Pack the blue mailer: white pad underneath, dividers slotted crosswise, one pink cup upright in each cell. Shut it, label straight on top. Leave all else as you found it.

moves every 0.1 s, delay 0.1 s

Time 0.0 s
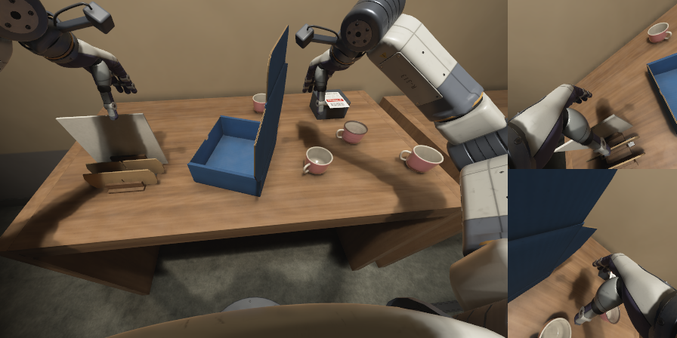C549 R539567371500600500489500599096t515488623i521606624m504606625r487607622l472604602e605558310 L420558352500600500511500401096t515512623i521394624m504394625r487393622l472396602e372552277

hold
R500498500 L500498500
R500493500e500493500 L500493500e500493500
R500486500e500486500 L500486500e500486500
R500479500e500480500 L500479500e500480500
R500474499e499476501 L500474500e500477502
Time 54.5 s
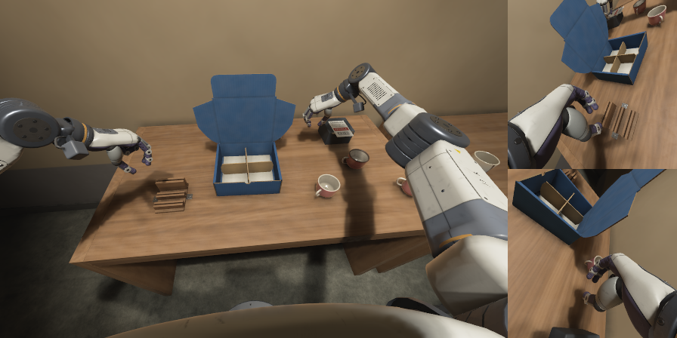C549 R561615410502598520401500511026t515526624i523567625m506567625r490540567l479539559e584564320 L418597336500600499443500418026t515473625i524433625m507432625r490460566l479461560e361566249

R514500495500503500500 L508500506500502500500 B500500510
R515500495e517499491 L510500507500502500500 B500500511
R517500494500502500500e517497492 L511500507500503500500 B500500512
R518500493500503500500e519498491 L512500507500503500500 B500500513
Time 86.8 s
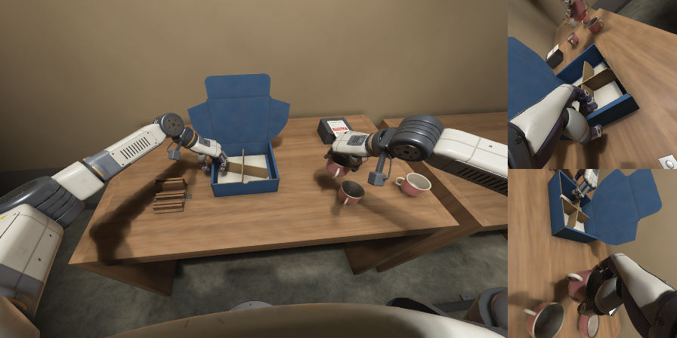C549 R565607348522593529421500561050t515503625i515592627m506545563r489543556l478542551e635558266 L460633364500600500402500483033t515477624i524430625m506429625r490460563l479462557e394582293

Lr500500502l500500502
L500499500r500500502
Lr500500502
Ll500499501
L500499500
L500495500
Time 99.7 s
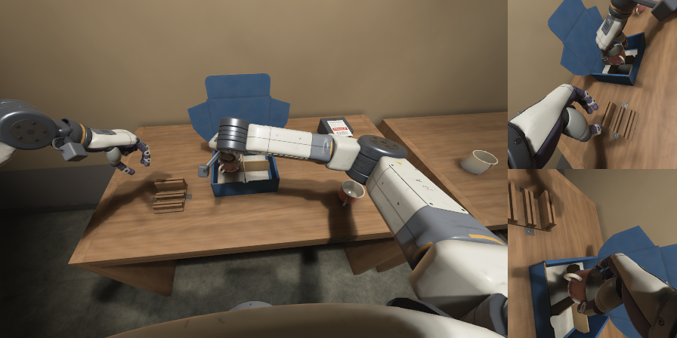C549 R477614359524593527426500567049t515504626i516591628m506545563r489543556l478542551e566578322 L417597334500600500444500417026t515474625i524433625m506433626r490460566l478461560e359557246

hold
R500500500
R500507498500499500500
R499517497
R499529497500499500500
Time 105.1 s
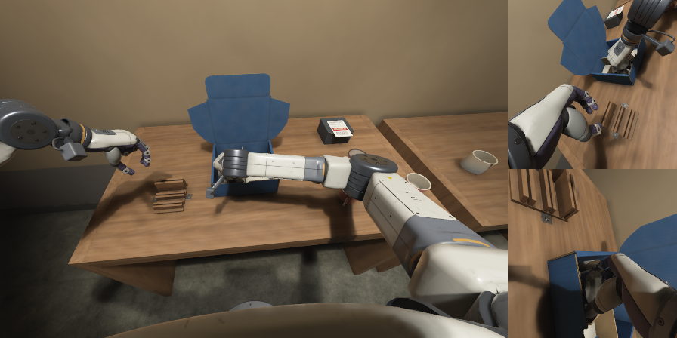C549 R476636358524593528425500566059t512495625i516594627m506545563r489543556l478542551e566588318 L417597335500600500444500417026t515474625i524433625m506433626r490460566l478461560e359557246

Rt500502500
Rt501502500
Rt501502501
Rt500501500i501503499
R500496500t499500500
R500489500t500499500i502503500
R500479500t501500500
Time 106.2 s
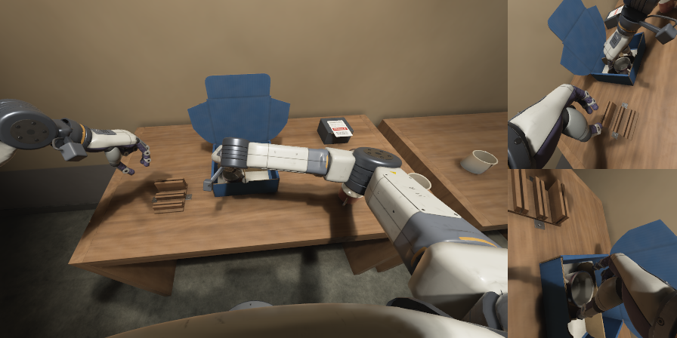C549 R477623358524593528425500566062t512495625i519598626m506545563r489543556l478542551e567582321 L417597335500600500444500417026t515474625i524433625m506433626r490460566l478461560e359557246

R538481508498505501500i502502499e533488497
R555492511497507502500e547492490
R562499512497508503500t499499500i500499500e552495484
R564503513497508503500e553498479
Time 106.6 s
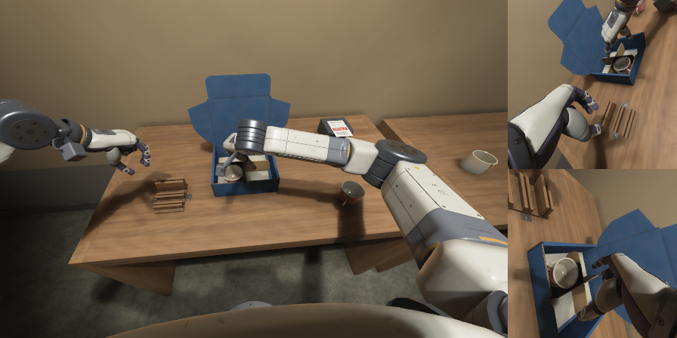C549 R493617361524594524430500571065t512492624i521600625m506545563r489543556l478542551e583578317 L417597335500600500444500417026t515474625i524433625m506433626r490460566l478461560e359557246

R564503513497508503500e549496477
R563502513497508503500e547493475
R563502512497509503500
R563503512497509503500
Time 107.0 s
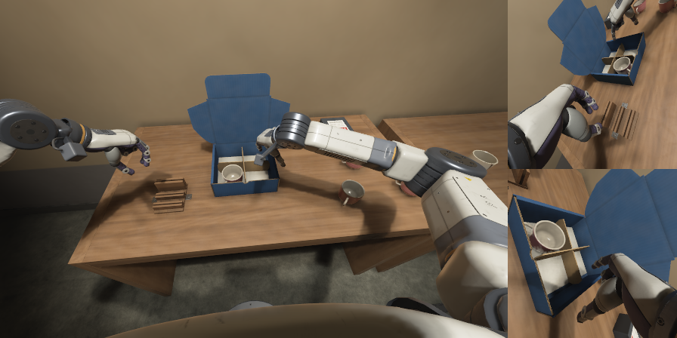C549 R519618366522596517438500579065t511492624i521599625m506545563r489543556l478542551e603576307 L417597335500600500444500417026t515474625i524433625m506433626r490460566l478461560e359557246

R564503512498508503500
R563503513498508503500
R564502513498508503500
R563503512498508503500
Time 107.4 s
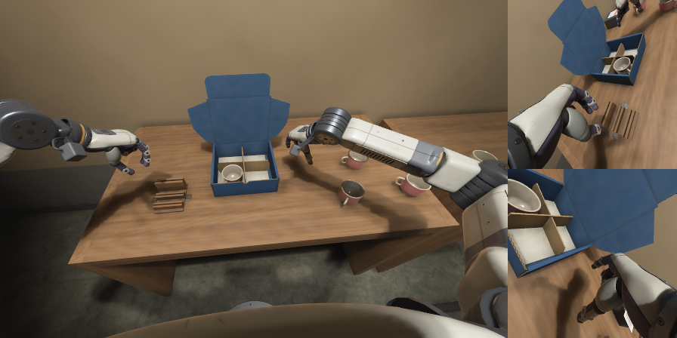C549 R545619372519598511448500585065t511492624i521599625m506545563r489543556l478542551e617573295 L417597335500600500444500417026t515474625i524433625m506433626r490460566l478461560e359557246

R563502513498508504500e523488474
R563503512498508504500e520487476
R564503512498508504500
R564503512498509503500
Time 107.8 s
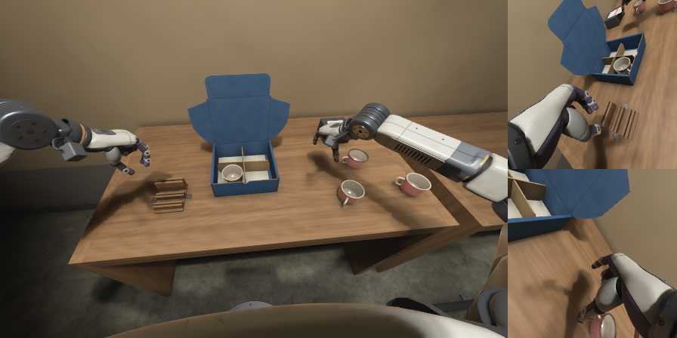C549 R570620376514599507458500591065t511492624i521599625m506545563r489543556l478542551e625568285 L417597335500600500444500417026t515474625i524433625m506433626r490460566l478461560e359557246

R563503513499508503500
R561504512499508503500
R558507511499507504500
R544511508499506503500
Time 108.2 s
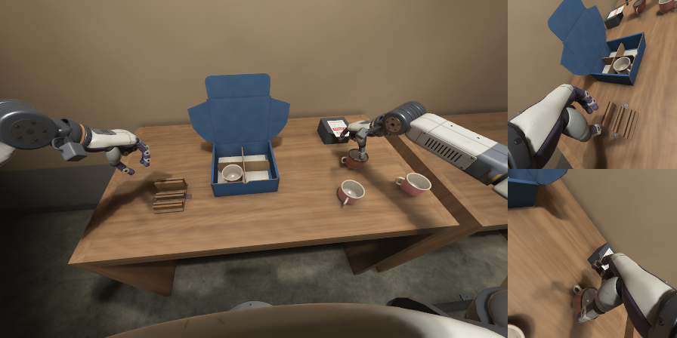C549 R595621381510599503469500595065t511492624i521599625m506545563r489543556l478542551e628567280 L417597335500600500444500417026t515474625i524433625m506433626r490460566l478461560e359557246

R522516504
R505515502
R499509500
hold
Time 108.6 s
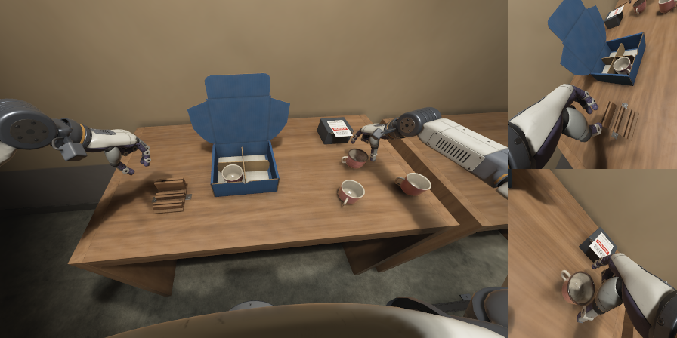C549 R604627383508600502472500596065t511492624i521599625m506545563r489543556l478542551e628568280 L417597335500600500444500417026t515474625i524433625m506433626r490460566l478461560e359557246

hold
hold
Rt504497499i494506498m500499508r501498507l501498505
Rt504496499i494507498
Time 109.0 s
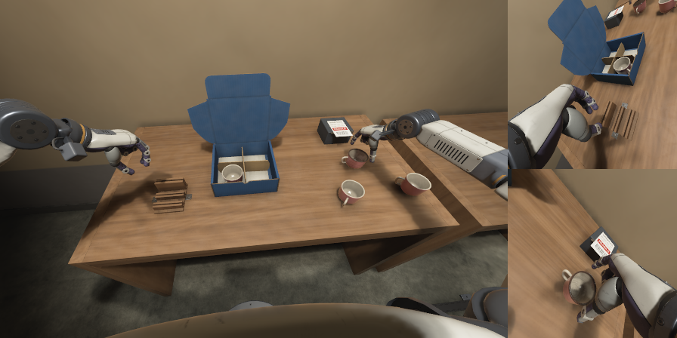C549 R604627383508600502472500596065t511492624i520599625m506545563r490543556l478542551e628568280 L417597335500600500444500417026t515474625i524433625m506433626r490460566l478461560e359557246

Rr500499505
Ri499501500m500500505r500500502l500500502
Rr500500502l500500502
Rr500500502
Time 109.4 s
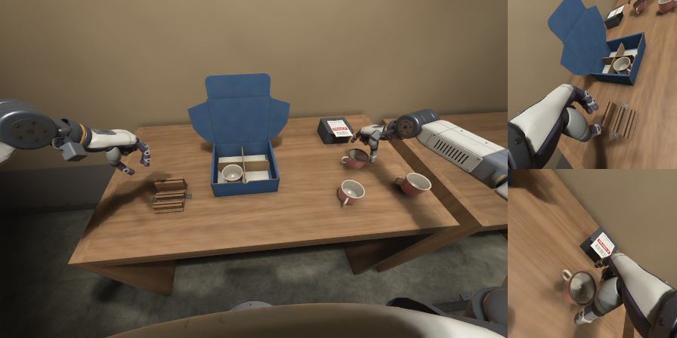C549 R604627383508600502472500596072t515488623i515606624m506543573r490541563l478540557e628568280 L417597335500600500444500417026t515474625i524433625m506433626r490460566l478461560e359557246

Rr500500502l500500502
Rr500500502
hold
Rl501499501
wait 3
Rt500504501i500499500
R500501500501501497500t500507502i500497501
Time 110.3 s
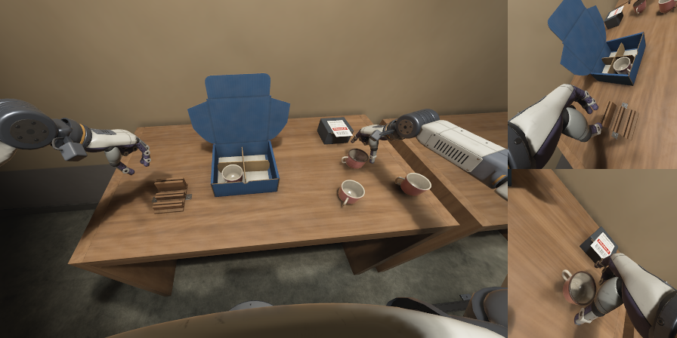C549 R604627383508600502472500596071t515488623i515605624m506544574r490541566l479539560e628568280 L417597335500600500444500417026t515474625i524433625m506433626r490460566l478461560e359557246

R499503501502502492500t500511503i500491503m500500498r500500499l500500499
R497505501504503486500t500501500i500497501m499500500r500499500l500500499
R496507502505504481500m500500501l500500501
R497514501504504484500t500496499m500500501r500500501l500500501e495504508
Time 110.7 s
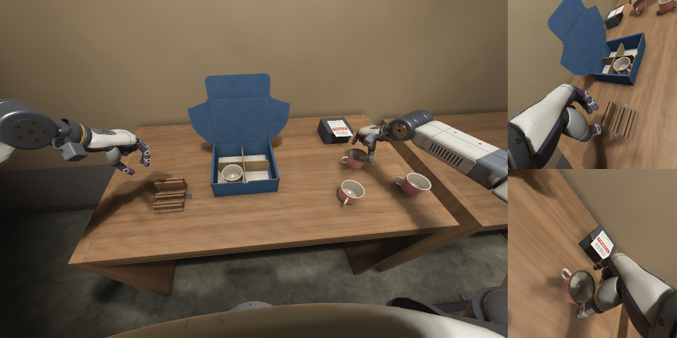C549 R604628383522597506475500597061t515495625i515599626m506543574r490540566l479539559e627569281 L417597335500600500444500417026t515474625i524433625m506433626r490460566l478461560e359557246

R498519501503502490500
R500520500501501495500
R500517500
R500510500
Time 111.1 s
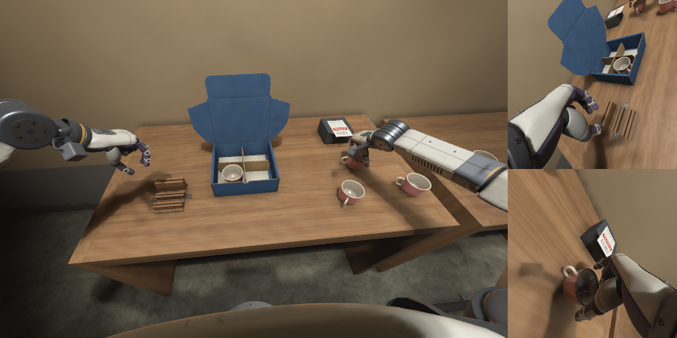C549 R604635384535593508478500598065t515492624i515601625m506544574r490540566l479539560e626572283 L417597335500600500444500417026t515474625i524433625m506433626r490460566l478461560e359557246

R500504500
hold
hold
Rt500505500i500495500
hold
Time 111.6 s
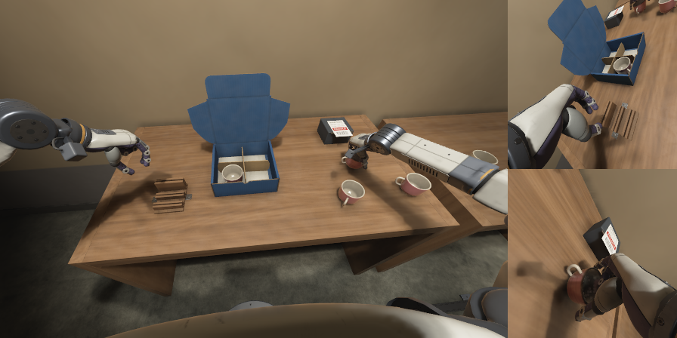C549 R604637384535593508478500598064t515493624i515600625m506544574r490540566l479539560e626572283 L417597335500600500444500417026t515474625i524433625m506433626r490460566l478461560e359557246

Rt500505500i500495500
Rt500505500i500495500
Rt500505500i500495500
Rt500505500i500495500
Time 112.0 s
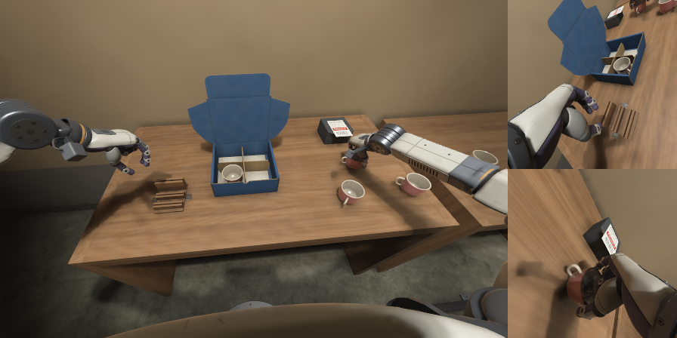C549 R604637384535593508478500598053t515500624i515592625m506544574r490540566l479539560e626572283 L417597335500600500444500417026t515474625i524433625m506433626r490460566l478461560e359557246

Rt500505500i500495500
Rt500501500i500499500
Rt500506501i500494501m500500499r500500499l500500499
Rt501512500i501488500m500500497r500500497l501500497
Rt501515500i501485500
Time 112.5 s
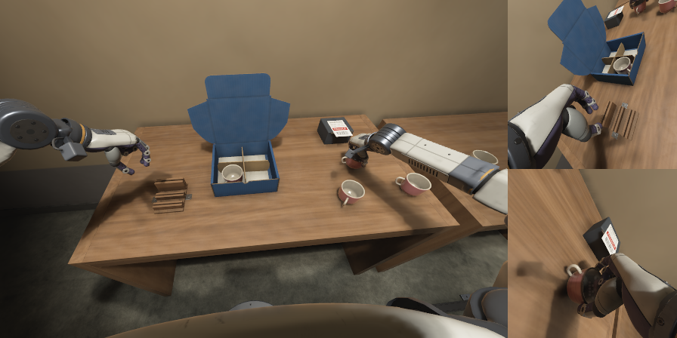C549 R604637384535593508478500598048t515503625i515590626m506544574r490540566l479539559e626572283 L417597335500600500444500417026t515474625i524433625m506433626r490460566l478461560e359557246

Rm500500497r500500497l501500497
R500495500t500516500i501485500m500500497r500500497l501500497
R500487500m500500497r500500497
R500472500m500500497r500500497l500500498
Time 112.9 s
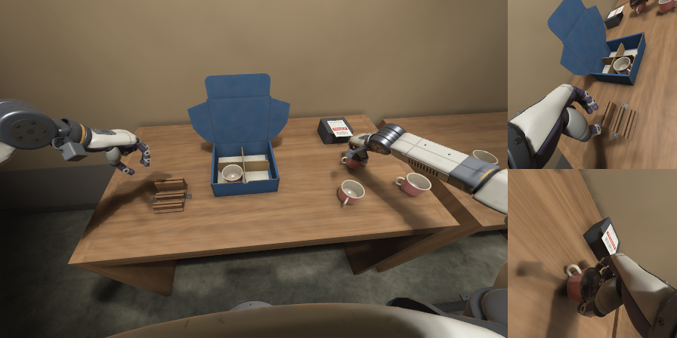C549 R604636384535593507478500598047t515504625i515588626m506544569r491540562l480539555e626571283 L417597335500600500444500417026t515474625i524433625m506433626r490460566l478461560e359557246

R499455500
R490446498501498499500m500500497r499500497l500500498
R474450495501494497500
R457464492502491496500t501515500m500500497r500501498l500501498
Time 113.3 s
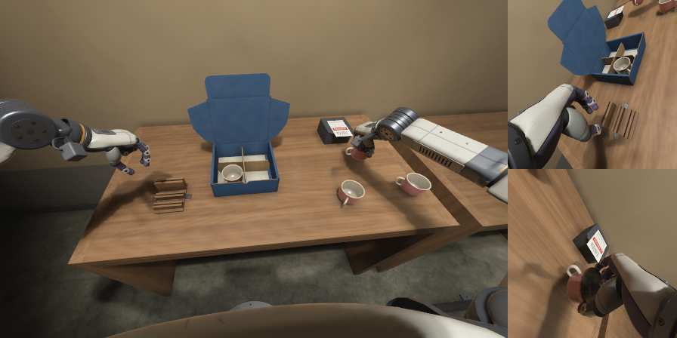C549 R601619383536593509476499597047t515504625i516589626m506544566r490540558l479539553e627566282 L417597335500600500444500417026t515474625i524433625m506433626r490460566l478461560e359557246

R444481491503488495500e494498511
R437493490503487494500
R435498489503487494500m500501499r499501499l500501499
R435499490504487495500
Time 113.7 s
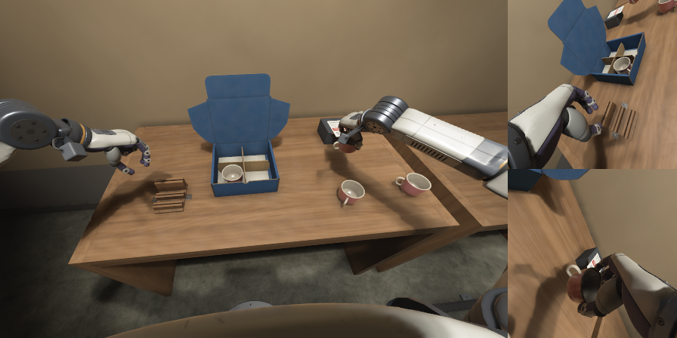C549 R579611380540590519461498592047t515504625i516588626m506544564r490541557l479540552e624568288 L417597335500600500444500417026t515474625i524433625m506433626r490460566l478461560e359557246

R436500491503487496500
R435500493502487497500r500502499l500501500e477509527
R436499495502488498500e473507529
R435499497501489499500
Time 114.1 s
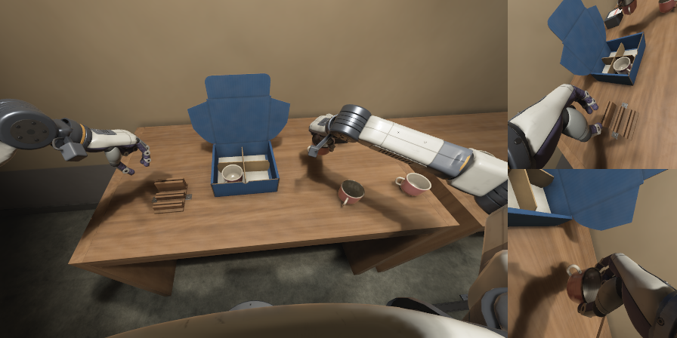C549 R552611377541586530444497583048t515504625i516588626m506545563r490542556l478542551e614571298 L417597335500600500444500417026t515474625i524433625m506433626r490460566l478461560e359557246

R437500500500490500500
R436501502499491501500
R437501504498491502500
R436501506497491503500e456503527
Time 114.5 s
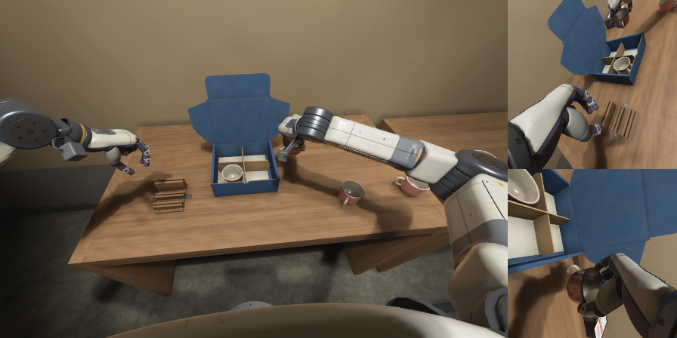C549 R526611377536586535434497575048t515504625i516588626m506545563r490543556l478542551e599576310 L417597335500600500444500417026t515474625i524433625m506433626r490460566l478461560e359557246

R436501508496492503500e454501525
R436501509495493504500e451501523
R437502509495493504500e450501519
R439502509495493504500
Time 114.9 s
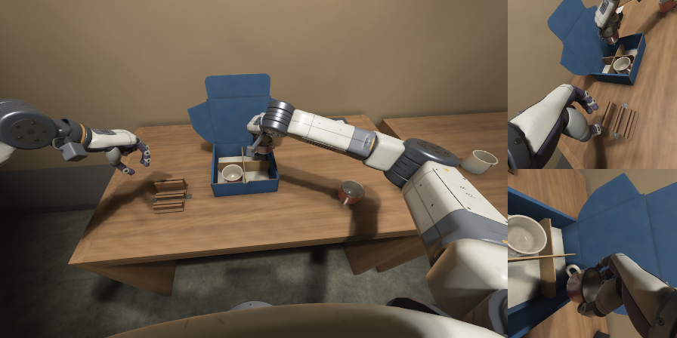C549 R500612380528590533426499567048t515504625i516588626m506545563r490543556l478542551e579576320 L417597335500600500444500417026t515474625i524433625m506433626r490460566l478461560e359557246

R441501508495493503500
R451501506496495503500
R465500505498496502500t502515500i500485500
R481500503499498501500
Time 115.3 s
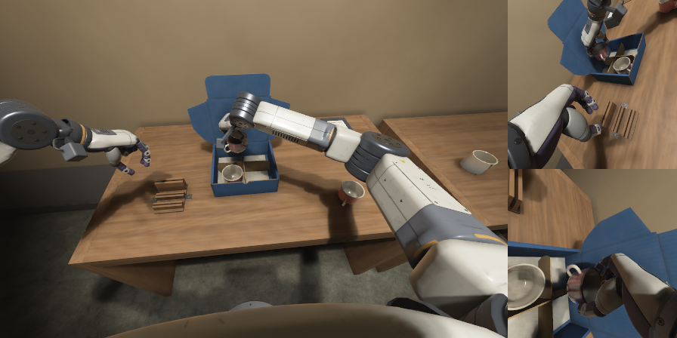C549 R478613382522593529421500561048t515504625i516588626m506545563r490543556l478542551e561576323 L417597335500600500444500417026t515474625i524433625m506433626r490460566l478461560e359557246

hold
hold
hold
hold
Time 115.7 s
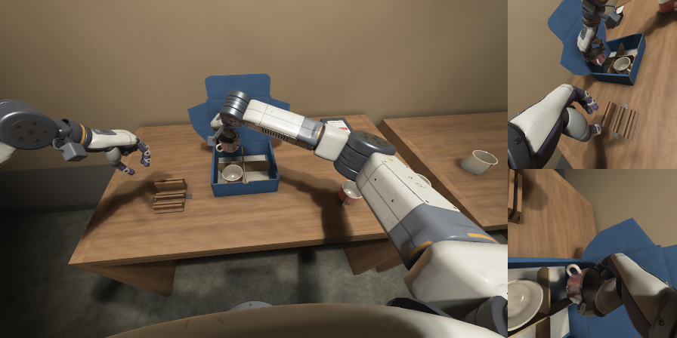C549 R474613383522593529420500560048t516504625i515588626m506545563r490543556l478542551e559576323 L417597335500600500444500417026t515474625i524433625m506433626r490460566l478461560e359557246

R500508500
R500518499500499500500t500516500
R500530499
R501536500
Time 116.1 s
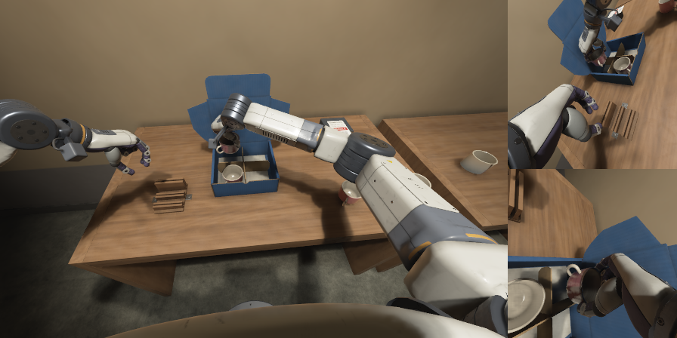C549 R474618383521593529419500559048t516504625i515588626m506545563r490543556l478542551e559579322 L417597335500600500444500417026t515474625i524433625m506433626r490460566l478461560e359557246

R500537500e499515495
R500532500e499512496
R500524499t499515500e498509497
R500516499
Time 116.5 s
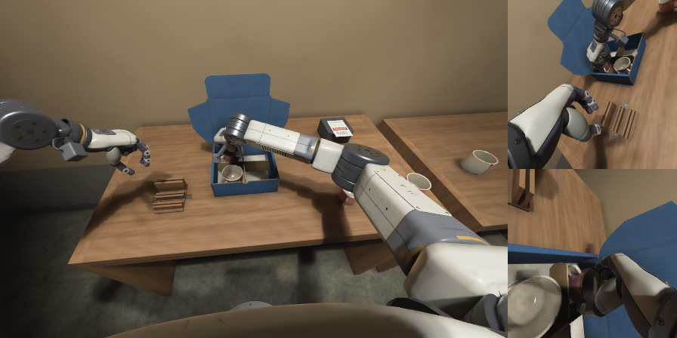C549 R474632383521593529419500559048t516504625i515588626m506545563r490543556l478542551e559584320 L417597335500600500444500417026t515474625i524433625m506433626r490460566l478461560e359557246

hold
R500503500
hold
hold
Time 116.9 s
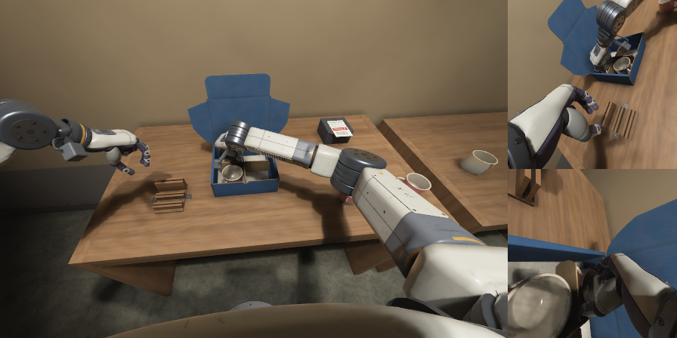C549 R474635383521593529419500559048t515504625i515588626m506545563r490543556l478542551e559585320 L417597335500600500444500417026t515474625i524433625m506433626r490460566l478461560e359557246

hold
Rt500508500i500493500
Rt501500500i500499500
Rt500498500i500502500
Rt500496500i500504500
Rt500495500i500506500m500499503r500499502l500499501
Ri500505500m500500506r500497503l500500503
Rm500500506r500498506l500499503
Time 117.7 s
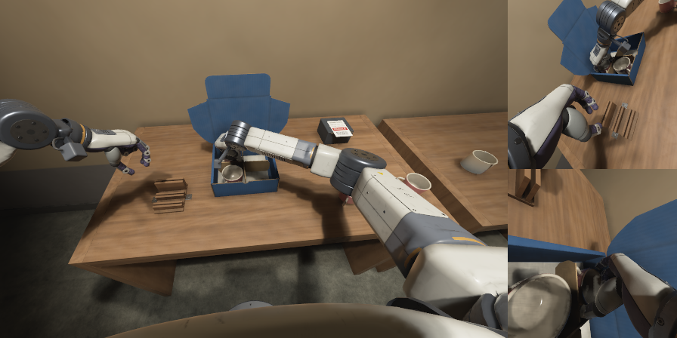C549 R474635383521593529419500559057t515498624i515595626m506544566r490541558l478541552e559585320 L417597335500600500444500417026t515474625i524433625m506433626r490460566l478461560e359557246

Rm500500506r500499504l501498506
Rm500499505
Rr500500502l500500503
Rm500500502r500500502l500500502
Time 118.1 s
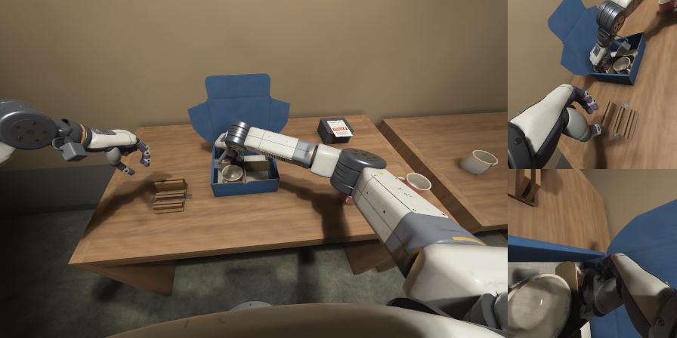C549 R474635383521593529419500559058t515497624i515596626m506543573r490540563l478540558e559585320 L417597335500600500444500417026t515474625i524433625m506433626r490460566l478461560e359557246

Rr500500502
Rr500500502
R500499500r500500502
R500492500r500500502
R500484500
R500474500
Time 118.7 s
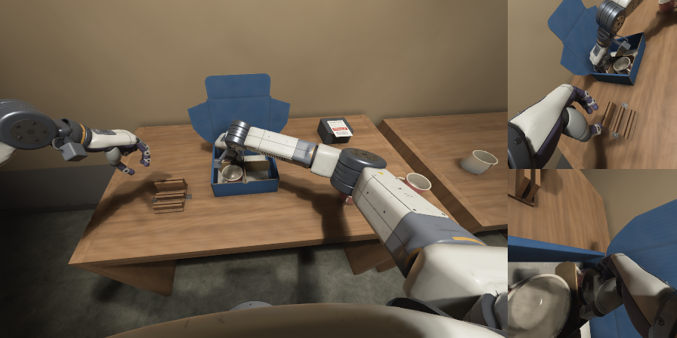C549 R474633383521593529419500559058t515497624i515596626m506544574r490540566l478539559e559584321 L417597335500600500444500417026t515474625i524433625m506433626r490460566l478461560e359557246

R502468499
R509464497
R520468493499499501500
R537480487497498502500
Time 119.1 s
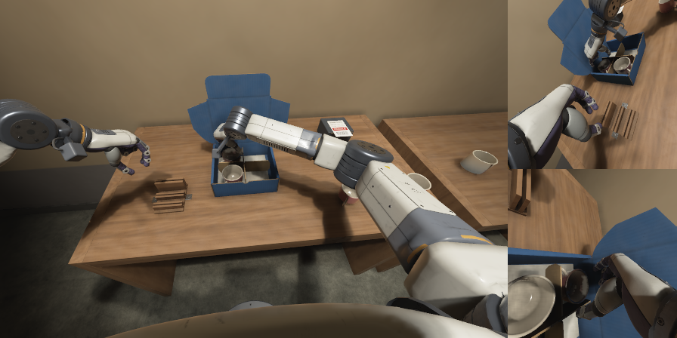C549 R477620382521593529419500559058t515497624i515596626m506544574r490540566l478539559e564579322 L417597335500600500444500417026t515474625i524433625m506433626r490460566l478461560e359557246

R552493481496497502500e558497488
R560502478496496502500
R560503478496496502500
R558504478496496502500
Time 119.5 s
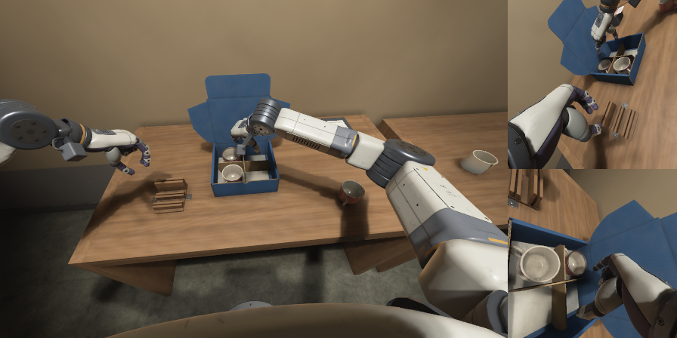C549 R497617375517595526417500555058t515497624i515596626m506544574r490540566l478539559e587578315 L417597335500600500444500417026t515474625i524433625m506433626r490460566l478461560e359557246

R558504478496496502500
R559504478496496502500
R560503478495496502500
R559503479495496502500
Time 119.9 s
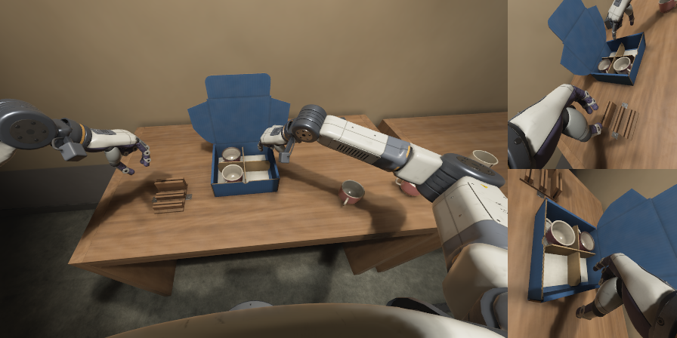C549 R521618366513597522414500550058t515497624i515596626m506544574r490540566l478539559e610577301 L417597335500600500444500417026t515474625i524433625m506433626r490460566l478461560e359557246

R558503479496496502500e543482458
R559503478496496502500
R559502478496497502500
R558503478495497502500
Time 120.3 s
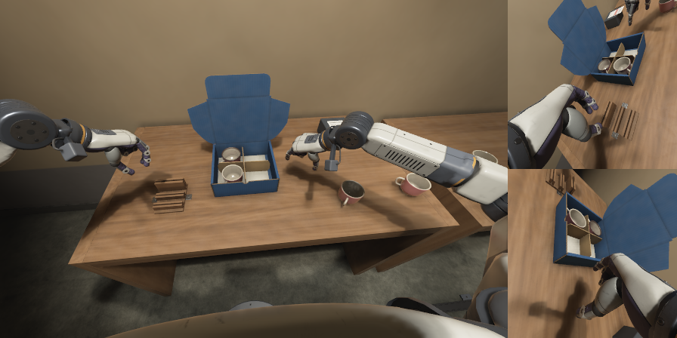C549 R545619357509598517411500546058t515497624i515596626m506544574r490540566l478539559e626569283 L417597335500600500444500417026t515474625i524433625m506433626r490460566l478461560e359557246

R558503479495496502500
R559504479495496502500
R558504479496496502500
R554506480496496501500
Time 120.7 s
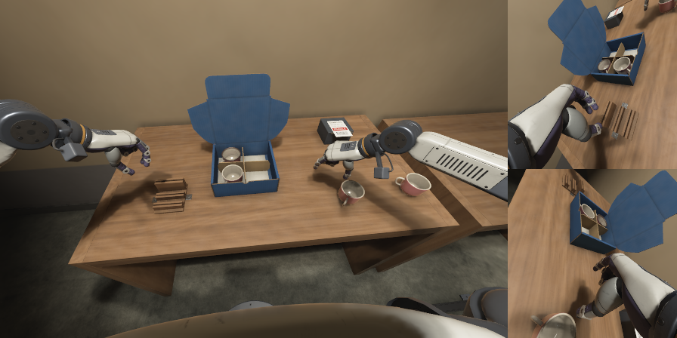C549 R568621348505599512409500541058t515497624i515596626m506544574r490540566l478539559e635561266 L417597335500600500444500417026t515474625i524433625m506433626r490460566l478461560e359557246

R547509482497497501500
R529514489498498501500
R512517496
R501512500
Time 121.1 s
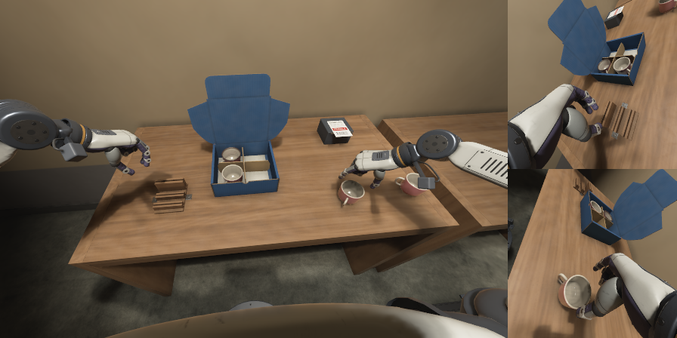C549 R584625342503600509407499538058t515497624i515596626m506544574r490540566l478539559e637557260 L417597335500600500444500417026t515474625i524433625m506433626r490460566l478461560e359557247

hold
hold
R499500500
hold
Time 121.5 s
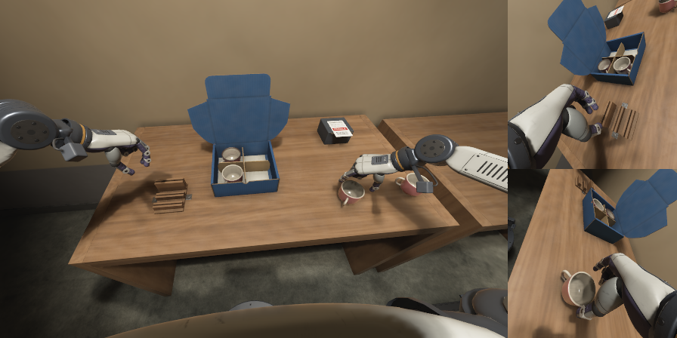C549 R584627342503600508407500538058t515497624i515596626m506544574r490540566l478539559e637557260 L417597335500600500444500417026t515474625i524433625m506433626r490460566l478461560e359557246

hold
R500503500499503500500t500495500i501505500
R500507500500505500500
R500515500500505500500i500503500
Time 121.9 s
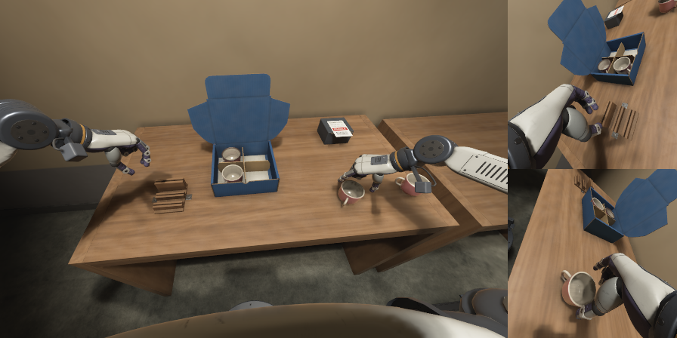C549 R584629342503600508409500541065t515493624i515601625m506544574r490540566l478539559e637558260 L417597335500600500444500417026t515474625i524433625m506433626r490460566l478461560e359557246

R500521500500503500500
R500521500
R500516500500501500500
R500509500
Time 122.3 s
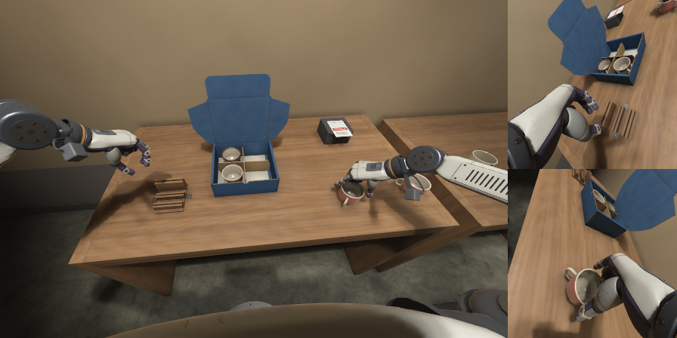C549 R584636342504600508410500544065t515492624i515601625m506544574r490540566l478539559e637560261 L417597335500600500444500417026t515474625i524433625m506433626r490460566l478461560e359557246

hold
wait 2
Rt500505500i500495500
hold
Rt500504500i500495500
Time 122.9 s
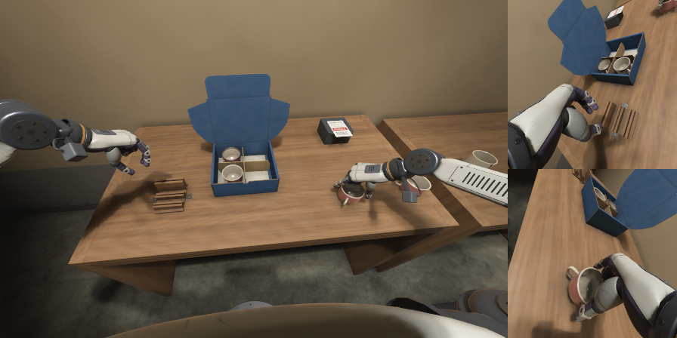C549 R584637342504600508410500544060t515495625i515597626m506544574r490540566l478539559e637560261 L417597335500600500444500417026t515474625i524433625m506433626r490460566l478461560e359557246

Rt500504500i500495500
Rt500504500i500495500
Rt500504500i500495500
Rt500504500i500495500
Rt500504500i500499500
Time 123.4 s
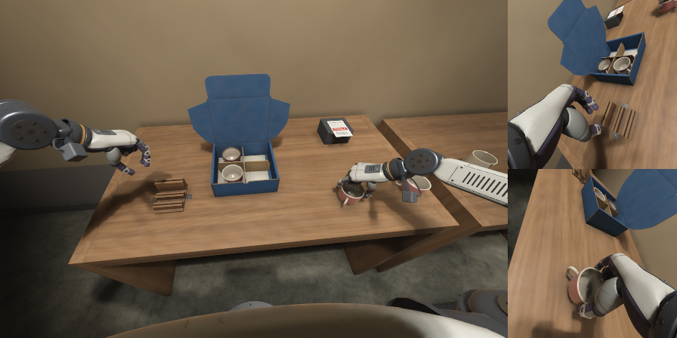C549 R584637342504600508410500544050t515502625i515590625m506544574r490540566l478539559e637560261 L417597335500600500444500417026t515474625i524433625m506433626r490460566l478461560e359557246

Rt500501500i500498500
Rt500507500i500492500m500500499r500500499l501500499
Rt500512500i501486500m500500497r500500497l501500497
Rt500514500i501485500
R500495500t500516500i501483500m500500497r500500497l501500497
R500486500m500500497r500500497
